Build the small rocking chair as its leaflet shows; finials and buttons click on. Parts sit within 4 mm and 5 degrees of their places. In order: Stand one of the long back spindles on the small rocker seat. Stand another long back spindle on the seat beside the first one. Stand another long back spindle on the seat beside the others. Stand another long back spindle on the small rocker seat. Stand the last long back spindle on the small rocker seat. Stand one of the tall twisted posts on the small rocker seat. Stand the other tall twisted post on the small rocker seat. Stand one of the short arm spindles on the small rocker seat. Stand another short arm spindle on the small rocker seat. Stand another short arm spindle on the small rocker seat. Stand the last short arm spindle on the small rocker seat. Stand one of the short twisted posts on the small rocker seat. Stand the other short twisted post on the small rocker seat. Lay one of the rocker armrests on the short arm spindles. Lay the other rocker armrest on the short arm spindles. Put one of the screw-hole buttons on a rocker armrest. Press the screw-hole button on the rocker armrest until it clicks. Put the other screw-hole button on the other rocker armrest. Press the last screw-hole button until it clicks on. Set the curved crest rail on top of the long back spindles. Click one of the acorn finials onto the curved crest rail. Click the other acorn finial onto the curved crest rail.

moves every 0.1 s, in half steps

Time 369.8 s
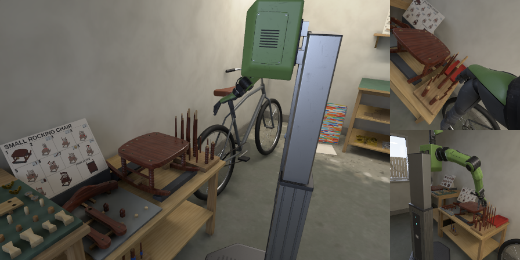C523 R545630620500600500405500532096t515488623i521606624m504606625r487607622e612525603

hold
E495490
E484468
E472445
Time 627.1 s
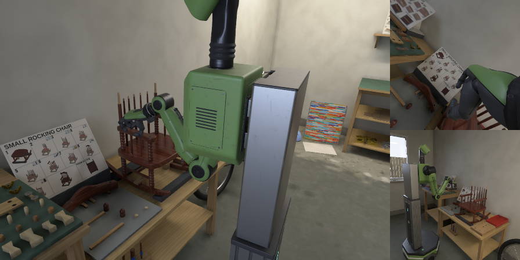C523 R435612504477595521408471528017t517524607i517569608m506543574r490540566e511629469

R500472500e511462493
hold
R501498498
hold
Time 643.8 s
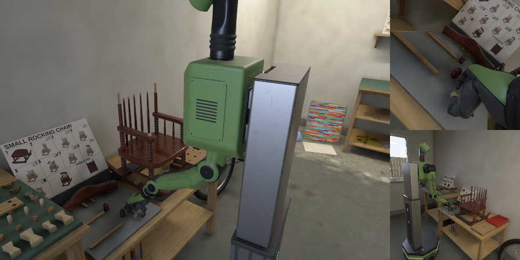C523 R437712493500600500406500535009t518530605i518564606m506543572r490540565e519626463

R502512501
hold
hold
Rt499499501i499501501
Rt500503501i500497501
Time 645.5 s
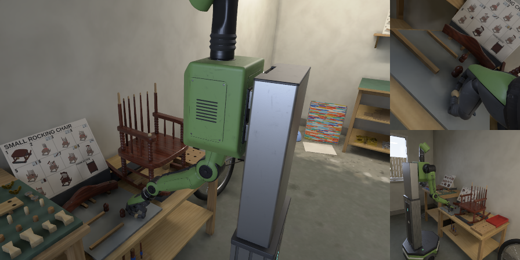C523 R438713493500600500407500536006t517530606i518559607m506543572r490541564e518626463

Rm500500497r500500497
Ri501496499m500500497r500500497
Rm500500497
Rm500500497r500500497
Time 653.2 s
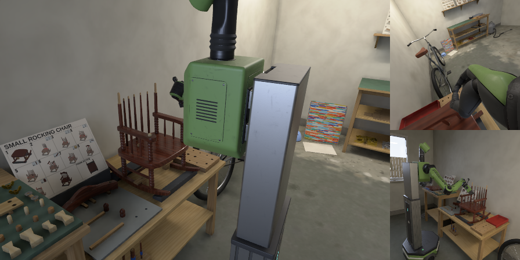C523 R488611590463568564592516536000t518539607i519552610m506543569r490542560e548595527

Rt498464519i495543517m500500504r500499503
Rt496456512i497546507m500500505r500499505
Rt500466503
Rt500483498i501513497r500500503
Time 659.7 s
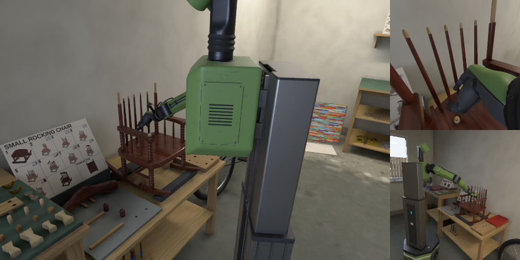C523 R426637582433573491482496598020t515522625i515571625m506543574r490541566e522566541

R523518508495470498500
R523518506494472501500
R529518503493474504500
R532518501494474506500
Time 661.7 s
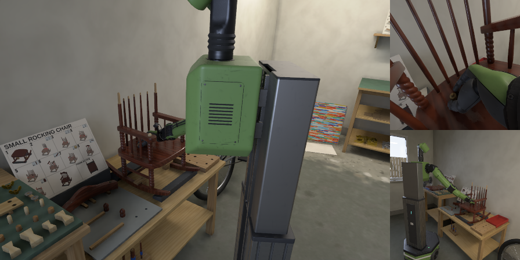C523 R427662579423562482477500597014t515526624i516569626m506543574r490540566e518596525

R497504499500502500500
R500500500
Rt500504500i500493499
hold
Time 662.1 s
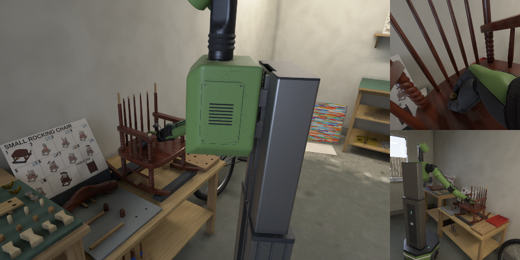C523 R426663578423562483478500598014t516526624i516567626m506543574r490540566e518597524

Rt499504500i500494500
Rt499504500i500496500
Ri500496500
Rt499504500i500495500
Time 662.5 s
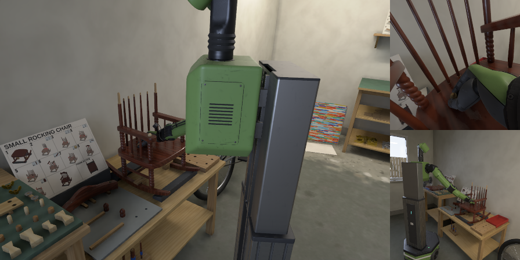C523 R426663578423562483478500598007t516530625i515561626m506543575r490540566e518597524

Rt499503499i500496499m500500499
Rt500507498i501493498m500500497r500501498
Rt500510497i501490496r500500497
Rt500507498i501494498m500500497r500500497
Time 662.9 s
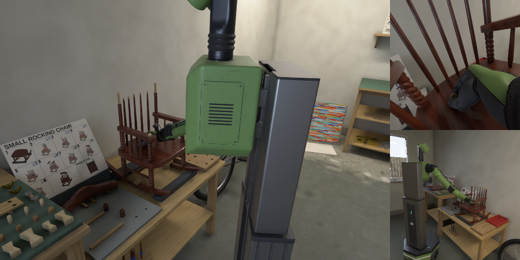C523 R426663578423562483478500598005t516531624i516559625m506543572r490540564e518597524

Rt500504499i501497499m500500497r500500497
Rm500500497r500500497
Rm500500497r500501498
Rt500503499
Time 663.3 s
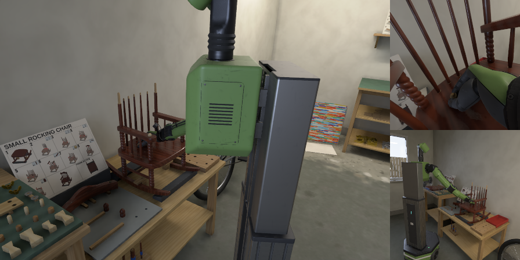C523 R426663578423562483478500598006t516531624i516560626m506544569r490540561e518597524

hold
R503488501
R508468502497498499500
R513450500496494497500
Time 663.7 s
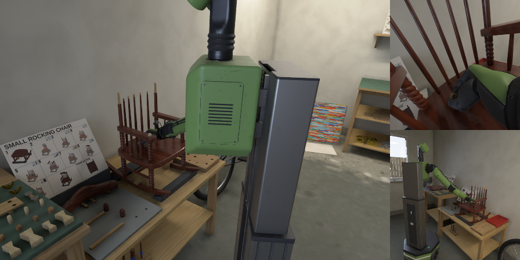C523 R427658579424562481477501597006t516530624i516560626m506544568r490541560e520594526

R514444492497490495500t500504499
R513454482499482494500i500497499
R513474473502470495500t500505499i500496499r500500499
R515494469506464499500t500506499i500495498m500500499r500501499
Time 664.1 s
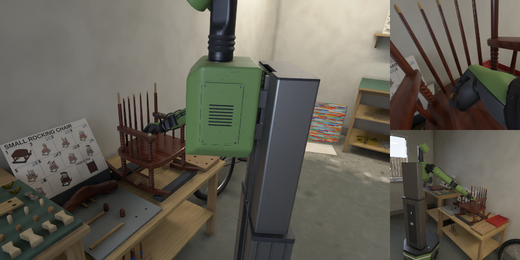C523 R431651574431565470461502592006t516531624i516560626m506544568r490541560e526581534

R517506468511464503500t500504499i500497499
R520512469513464507500
R521516466514466509500t501503499
R523516467515466510500
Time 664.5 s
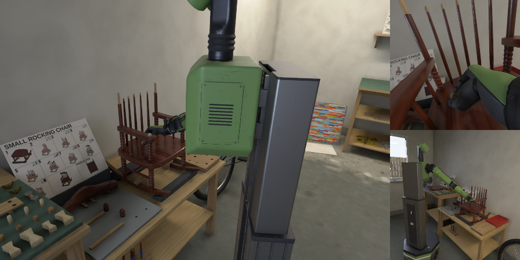C523 R435653567437565459439491579006t516531624i516560625m507544567r490542559e527583532

R525514466516468512500
R528514467516468514500
R529510469518470513500
R531506472521470514500
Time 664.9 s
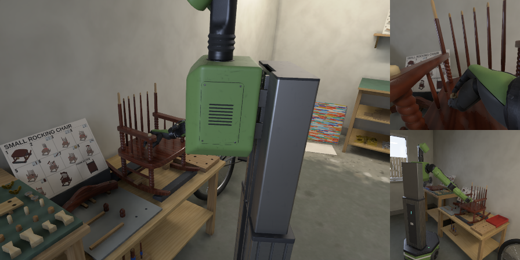C523 R441656560440566454425475561006t516531624i516560625m507544567r490542559e528588529

R534502475521472514500
R535500477521472514500
R535498477523474513500
R534496479524474515500
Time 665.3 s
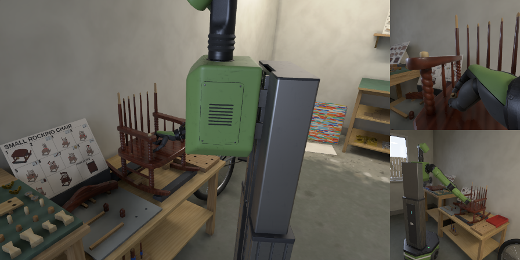C523 R448656556443567453418460542006t516531624i516560625m507544567r490542559e529589528

R534496479524476515500
R534496479524476515500
R534496479526476515500
R532496479526476515500
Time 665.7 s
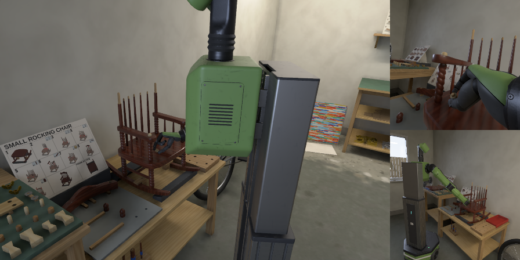C523 R455656552443570456419445518006t516531624i516560625m507544567r490542559e531589528

R529496478526478515500
R525494475526478515500
R523496474526478515500
R519496472527480517500
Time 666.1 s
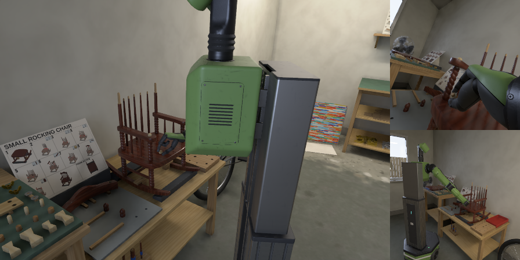C523 R461655546441571462426434490006t516531624i516560625m507544567r490542559e533588528

R516496471527480517500
R511498469527482517500
R507498467527482517500
R504498466528484519500
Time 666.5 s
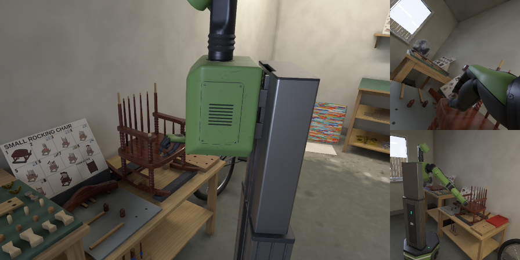C523 R463655540436571469438429466006t516531624i516560625m507544567r490542559e536587528

R502500465528484519500
R499502464528486519500
R496502463530486518500
R494502463531488520500
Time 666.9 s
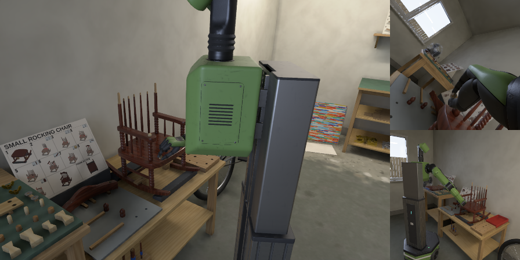C523 R462655533429567478453432445006t516531624i516560625m507544567r490542559e539586527

R492504464531490520500
R492506464531492520500
R493506461531492520500
R493506461533494519500
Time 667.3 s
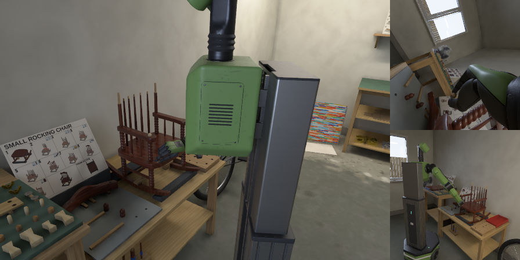C523 R460656526422561487464439429006t516531624i516560625m507544567r490542559e542586526

R491506462532494517500
R491506462532496517500
R491504462533496519500t499504500i500496499m500500501r500499501
R492504459533498519500
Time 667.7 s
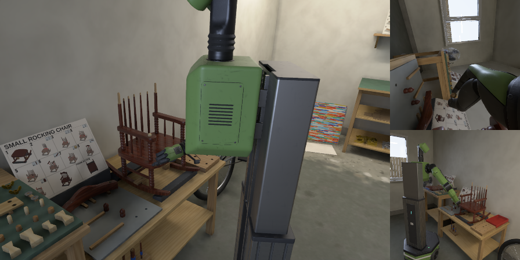C523 R458657517413550500475457413006t515531624i516560625m507544568r490541560e546586524

R492502459533498519500
R491500462532498517500
R492500464534500516500
R494500463535500515500
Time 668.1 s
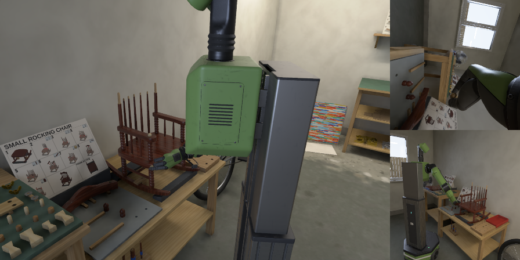C523 R456657509408537511479476405006t515531625i516560625m507544568r490541560e550588521

R493498461535500515500
R492496464533502514500
R494496467532502513500
R496496475523500508500
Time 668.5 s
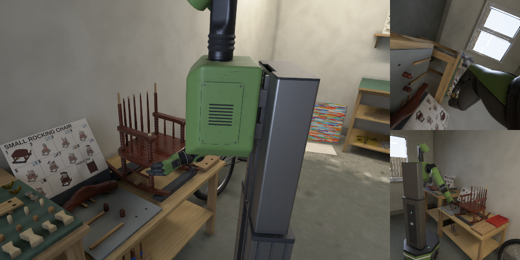C523 R454656502405524520479498402006t515531625i516560625m507544568r490541560e554590516

R498498488511500503500t501504499i501496499
hold
hold
hold
R501502502
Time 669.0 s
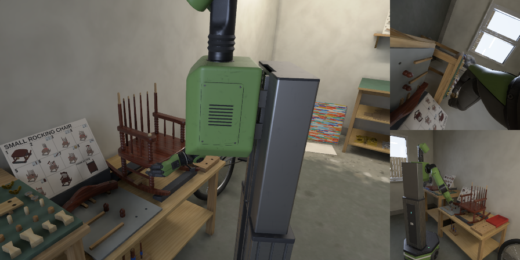C523 R454656501405522520479500402006t515531625i516560626m507544568r490541560e555591516

R500510500e500510500
R500524500e500526500
R500540500e502538499
R500550500e502548495
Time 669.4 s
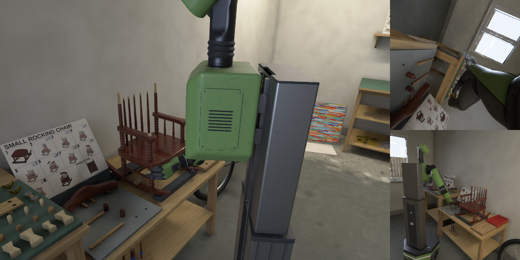C523 R454661502405522521479500402006t515531625i516560626m507544568r490541560e555595516

R499558498e504554491
R499556498e502552492
R496550497e499546498
R496548497e500544500
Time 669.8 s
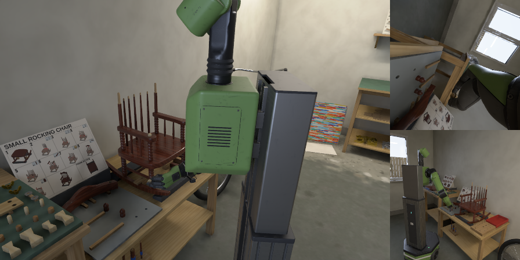C523 R454671502405522522477501403006t515531625i516560626m507544568r490541560e555606515

R497550499e500544500
R499550498e502546499
R498548496e500544500
R498548496e500544500
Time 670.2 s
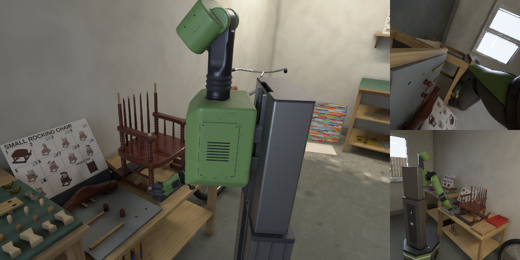C523 R454682502405522522477501403006t515531625i516560626m507544568r490541560e555616515

R497550499e500544500
R497546499e499542503
R499538498t502504499i500496499e498538508
R499524498e498526508
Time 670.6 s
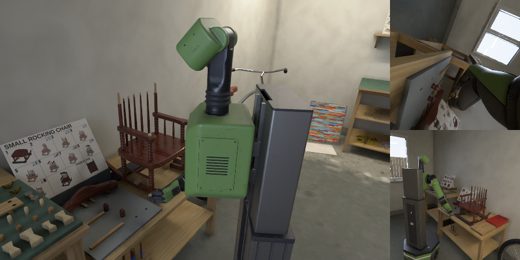C523 R454691502405522521479500402006t516531625i516560626m507544568r490541560e555626515

hold
R500500500
hold
hold
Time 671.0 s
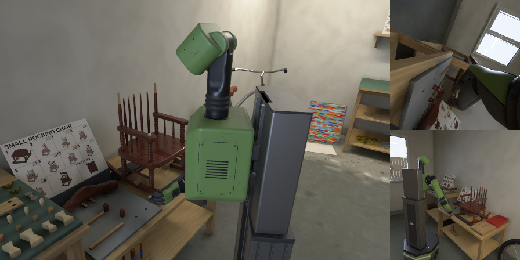C523 R454692501405522521479500402006t517531625i516560626m507544568r490541560e555627516

R498504501500502500500t499503499
R492516502500510500500
R484532504500520500500
R480540504500524500500
